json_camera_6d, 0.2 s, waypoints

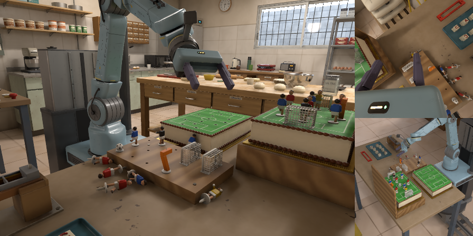R 40 -72 465, 25 79 -55, -93 4 -37, 72. Base. Camera 286, 1 -96 -27
{"arm": {"position": [0.040, -0.072, 0.465], "rotation": [0.276, -0.607, -0.746, -0.927, 0.035, -0.372], "gripper": 0.072}, "base": [0.000, 0.000, 0.000]}

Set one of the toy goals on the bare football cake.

{"arm": {"position": [0.053, -0.029, 0.464], "rotation": [0.372, -0.645, -0.667, -0.846, 0.059, -0.529], "gripper": 0.072}, "base": [0.000, 0.000, 0.000]}
